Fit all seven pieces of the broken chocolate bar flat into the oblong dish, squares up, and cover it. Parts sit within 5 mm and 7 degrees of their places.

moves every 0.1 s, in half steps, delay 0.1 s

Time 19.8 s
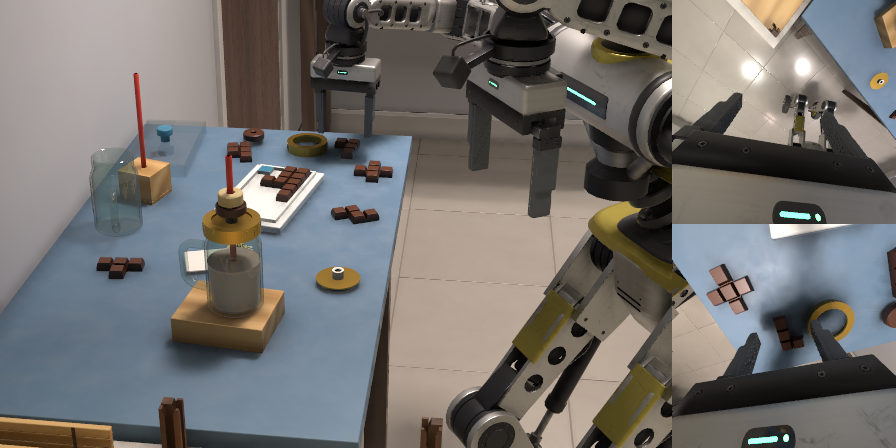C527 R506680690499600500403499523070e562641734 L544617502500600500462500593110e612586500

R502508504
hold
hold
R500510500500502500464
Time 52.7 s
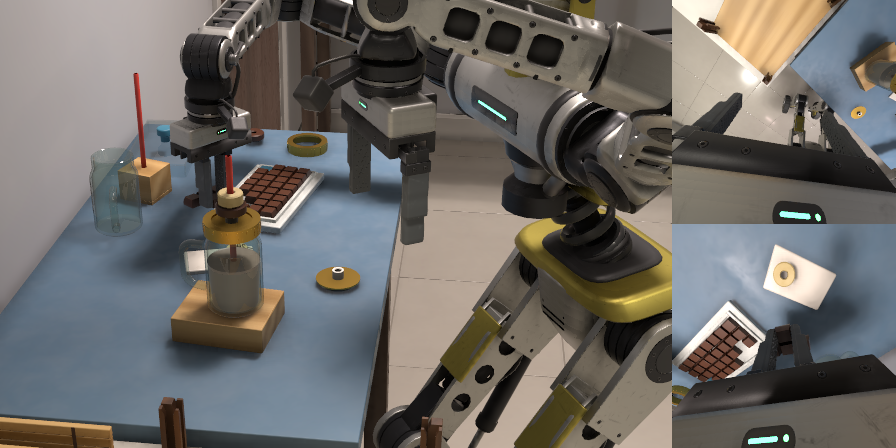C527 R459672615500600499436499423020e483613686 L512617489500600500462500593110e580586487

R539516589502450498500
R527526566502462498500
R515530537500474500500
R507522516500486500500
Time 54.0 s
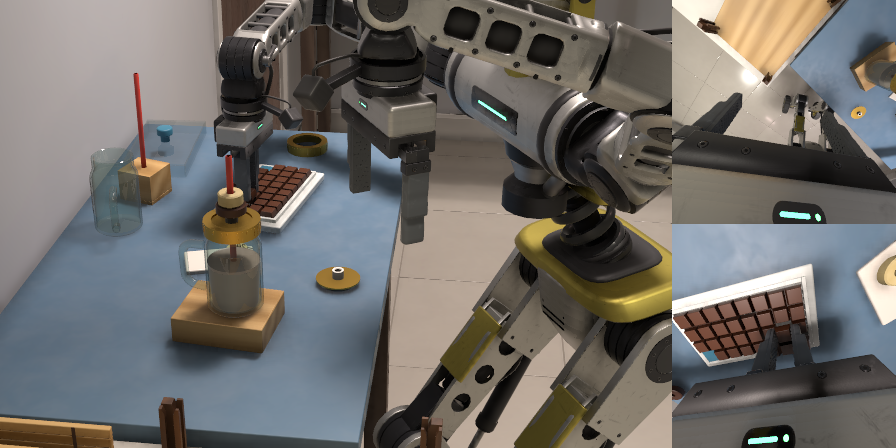C527 R467681632500600500468500405020e492620699 L512617489500600500462500593110e580586487

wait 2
R500500500
hold
R500500500500500500520
hold
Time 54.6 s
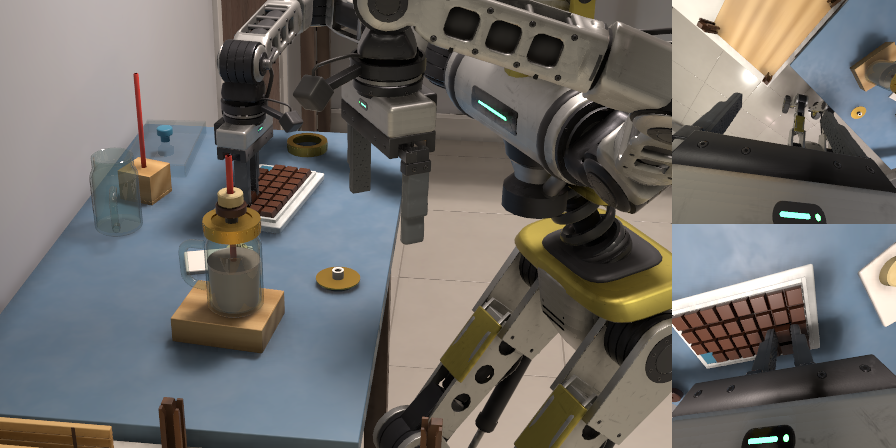C527 R467681632500600500468500405020e492621700 L512617489500600500462500593110e580586487

hold
hold
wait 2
R500482500
R498460504502500500500
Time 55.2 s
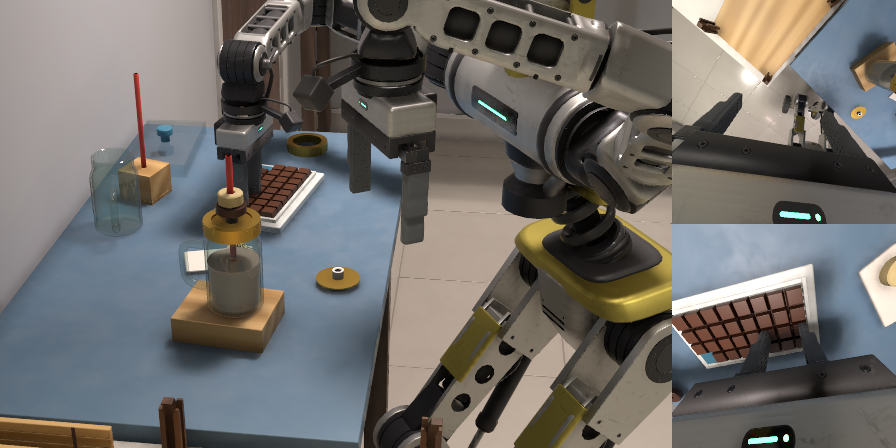C527 R467680632500600500468500405040e492620700 L512617489500600500462500593110e580586487

R485440519502504500500
R473434538500508500500e519486517
R460450559500510500500e526494524
R451474574500510500500e528506528
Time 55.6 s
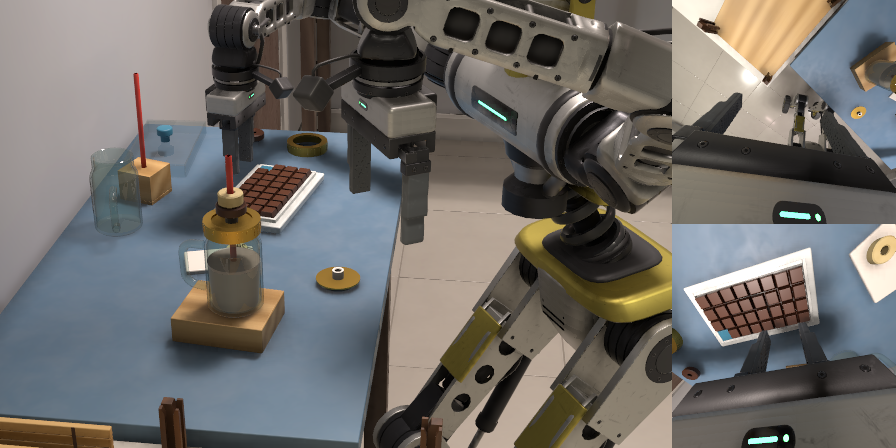C527 R461667640500600500463500407040e496618703 L512617489500600500462500593110e580586487

R446490580500510500500
R446498582500510500500
R446500580502508500500
R444500580502508500500
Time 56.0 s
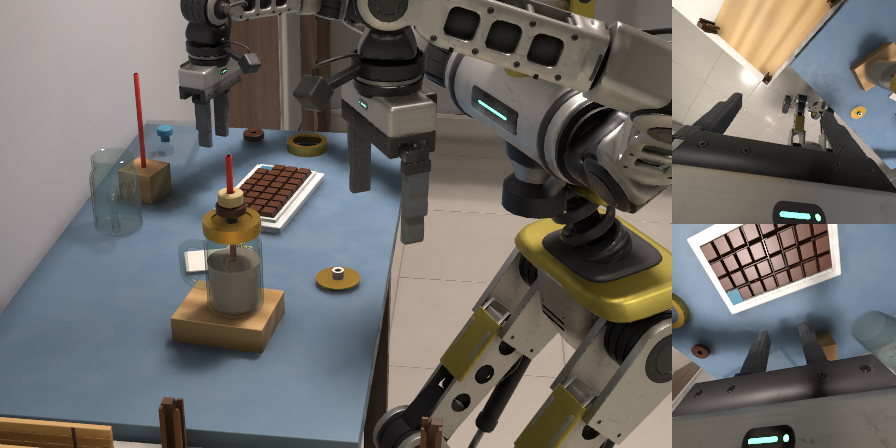C527 R449666658501600500457500410040e500621708 L512617489500600500462500593110e580586487

R444500580502510502500
R446502582500510502500
R446502580500510500500
R444502580502510500500
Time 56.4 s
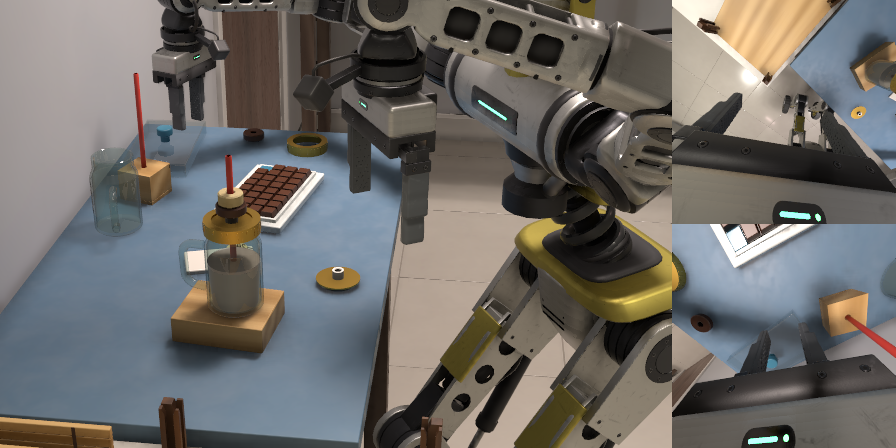C527 R437666676501600500450500413040e501622708 L512617489500600500462500593110e580586487

R446510578502510502500
R449520574500508502500e483492485
R462528551500506502500
R478528526502506502500
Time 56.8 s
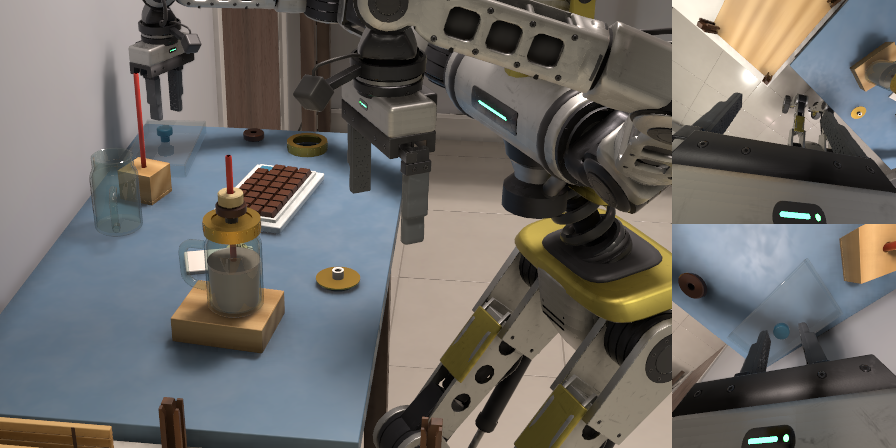C527 R427670691501600499445500417040e497621705 L512617489500600500462500593110e580586487

R493520509
R498506502
hold
hold
R502506500
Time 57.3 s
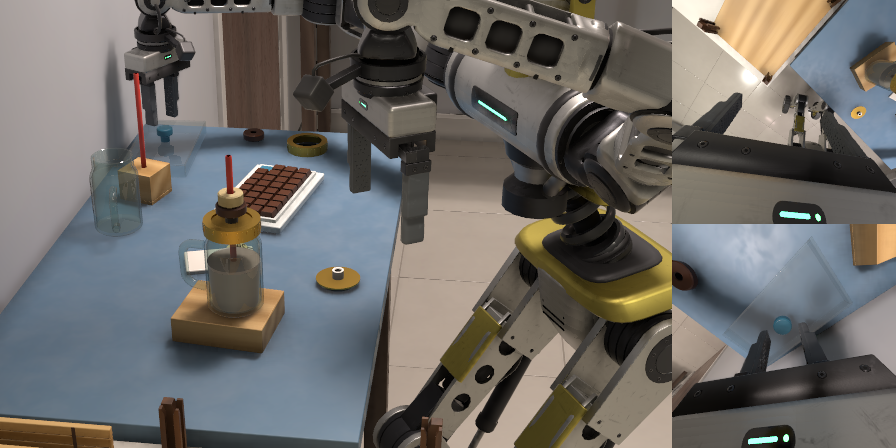C527 R426673692500600500444501417040e497622705 L512617489500600500462500593110e580586487

R504514500
R504524500
R502528500
R502526500498500500500
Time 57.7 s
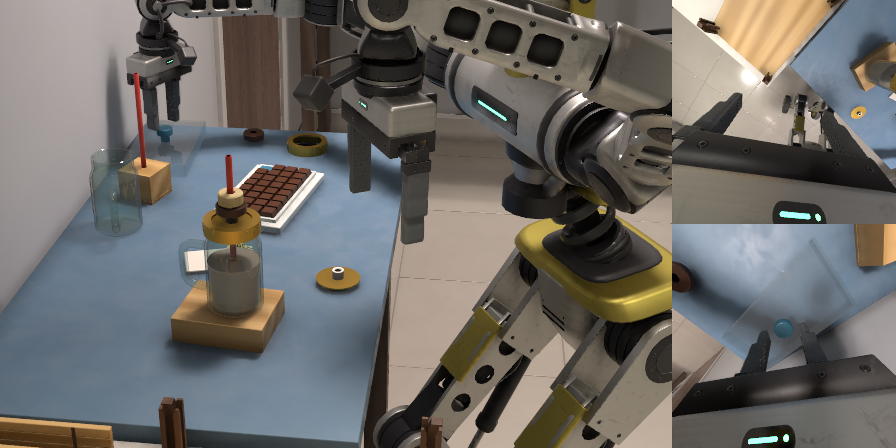C527 R427677692500600501444501417040e498623706 L512617489500600500462500593110e580586487

R500522500
R500516500
R500510500
R500504500
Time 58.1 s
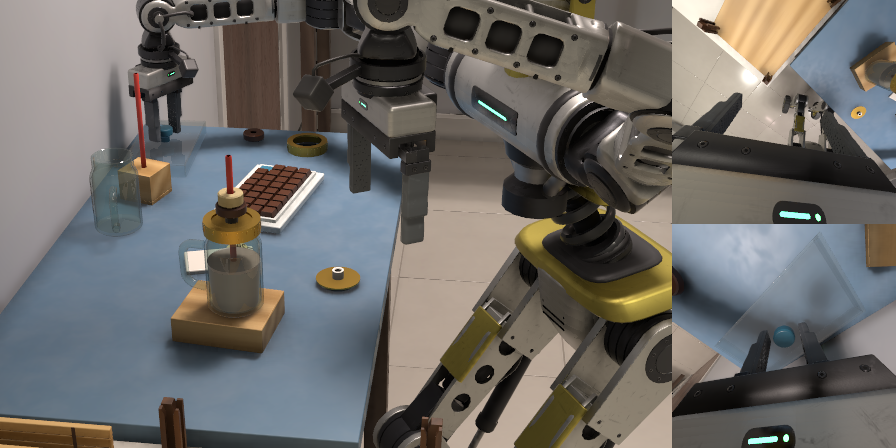C527 R427681692500600500444500417040e498624706 L512617489500600500462500593110e580586487

hold
hold
R500500500500500500483
hold
hold
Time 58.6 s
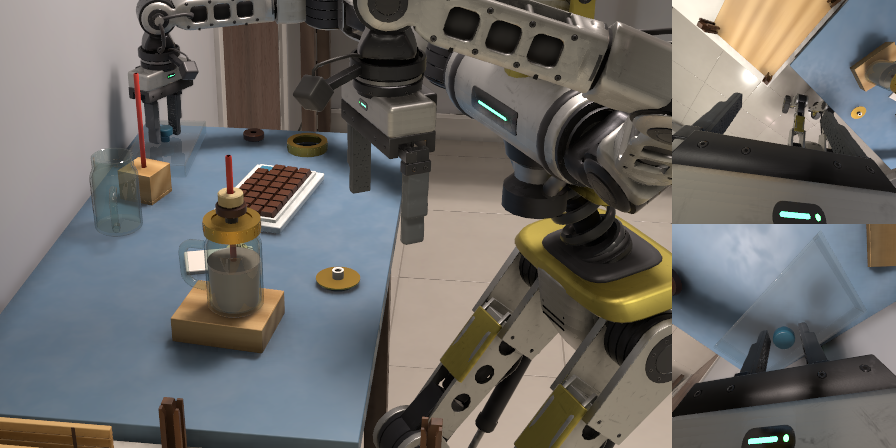C527 R427681692500600500444500417027e498624706 L512617489500600500462500593110e580586487

hold
R500496500
R500480500
R504458500
R526438496500504500500
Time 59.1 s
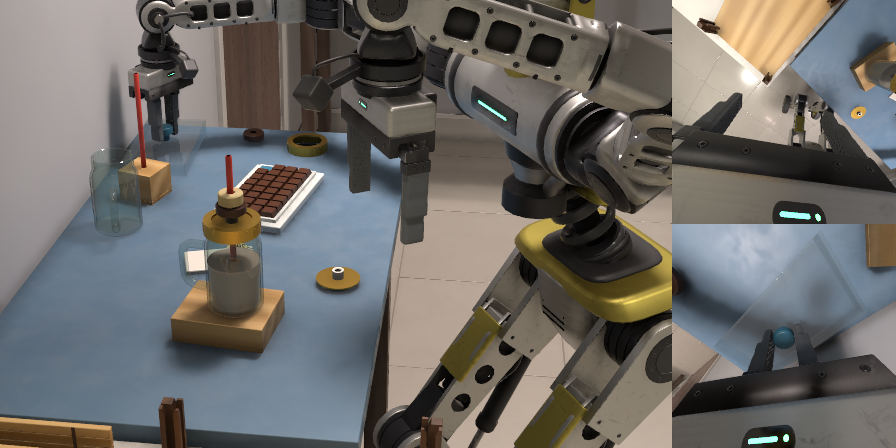C527 R427678692500600500444500417027e498623706 L512617489500600500462500593110e580586487

R552430492500508500500
R575448488500508500500
R593472483500508498500
R601490478500508498500
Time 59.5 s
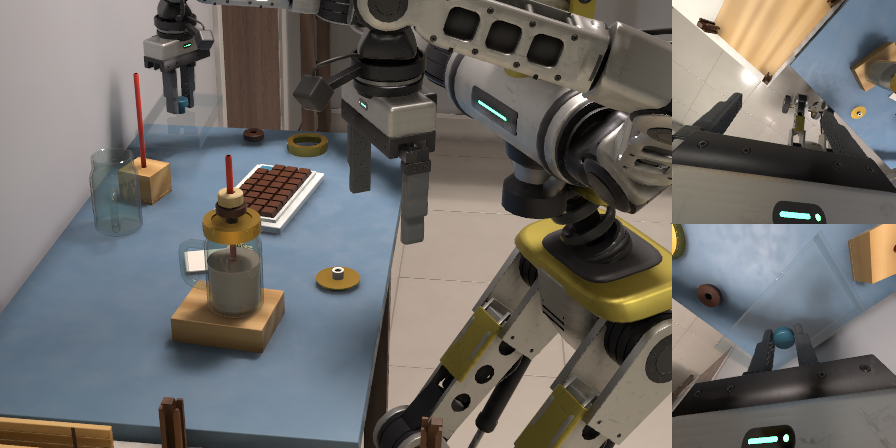C527 R440666690499600500439500420027e509626714 L512617489500600500462500593110e580586487

R602498472500508498500
R597500459500508498500
R586500441500510498500
R569500425500510498500
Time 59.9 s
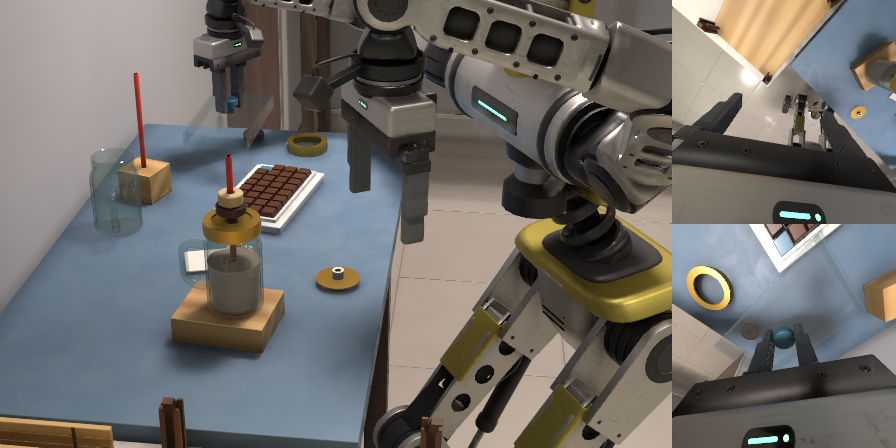C527 R461665683500600500434500424027e520632719 L512617489500600500462500593110e580586487

R553502410498508498500
R537502401498508498500
R522502396498508498500
R516510395500508500500
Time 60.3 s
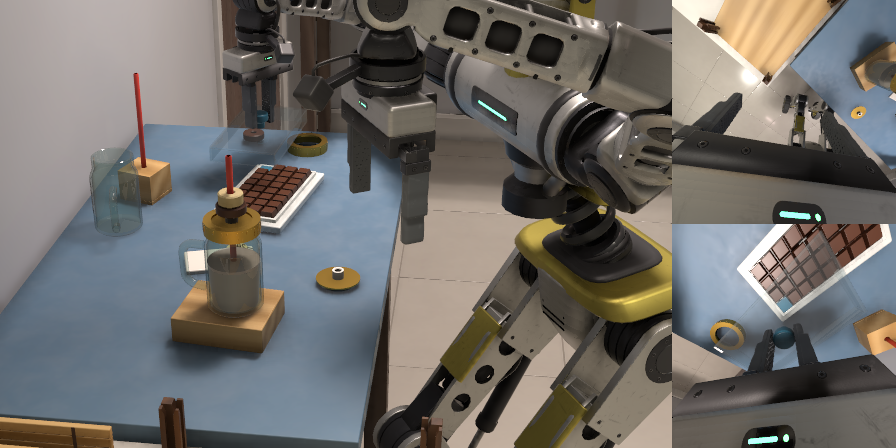C527 R471665663500600501429500429027e513628716 L512617489500600500462500593110e580586487

R515518401500508500500e439460460
R511526427498506498500
R505530458498504500500
R503522482498502500500
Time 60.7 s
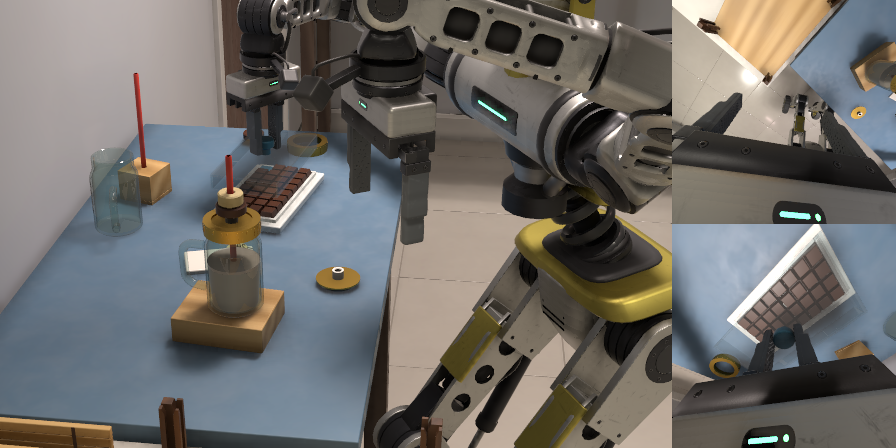C527 R473670645500600501426500433027e503622710 L512617489500600500462500593110e580586487

hold
hold
R500510498
R500518498
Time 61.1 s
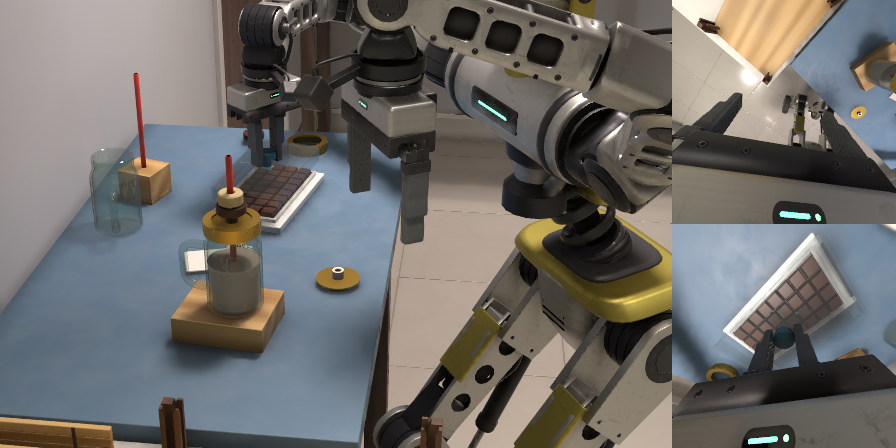C527 R474672644500600500425500433027e503623710 L512617489500600500462500593110e580586487

R500520500
R500518500
R500514500
R500510500
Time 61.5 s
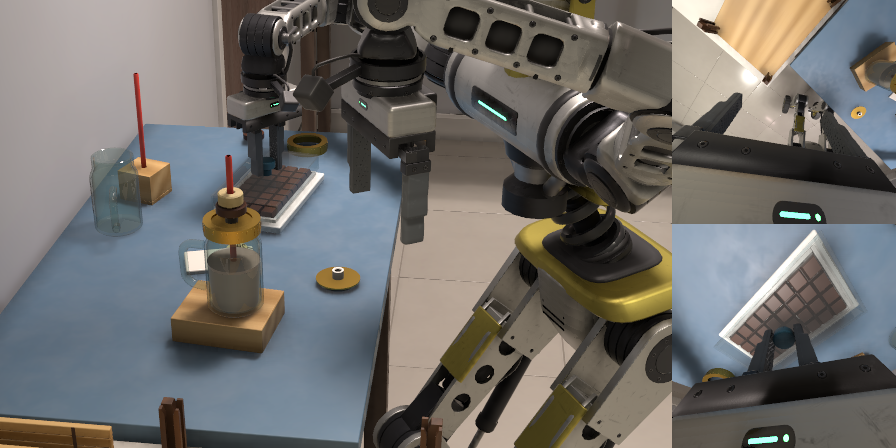C527 R474676644500600500425500433027e503624710 L512617489500600500462500593110e580586487

R500506500
hold
R500500500
hold
